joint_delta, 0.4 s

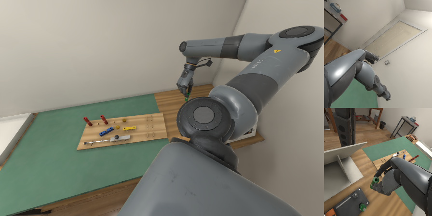R joints 81 134 -102 106 133 -85 -92, 241 -564 1058, -23 -12 -97, 26 95 -18, 5, tips 17 31 123, 25 60 124, 6 45 63, -14 43 56. L joints -46 80 68 137 -122 34 -40, 486 277 1347, 74 -67 -2, -66 -74 11, 96, tips 17 13 122, 29 -106 123, 6 -107 125, -18 -107 121. Torso joints 724. Base. Head -57 48. Camera 94 -66 1477, 37 -56 -74, -83 -55 0

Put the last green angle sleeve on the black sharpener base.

R480439456374520391368495t503511497i499489496m500500500r500500500 L499499500500501499499500 B500500500 E501500
